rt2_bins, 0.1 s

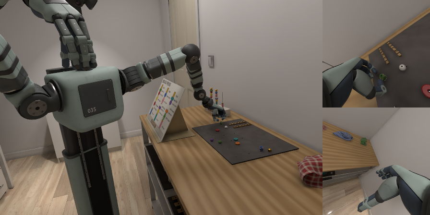R 517 -221 467, 0 0 -100, 100 0 0, 81, tips 13 -10 103, 18 89 104, 3 90 105, -11 90 102. L 276 649 28, 22 -8 -97, -34 -94 0, 12, tips 15 -22 91, 15 -56 92, 6 -37 62, -8 -34 55. Base. Camera 886 -377 482, -70 65 -28, 70 71 -9

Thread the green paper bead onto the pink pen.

0 128 128 128 128 128 128 0 128 128 128 128 128 128 128 128 128 128 128 128 129 127 124 128 128 128 218 128 128 128 128 128 128 128 128 128 128 128 128 128 128 128
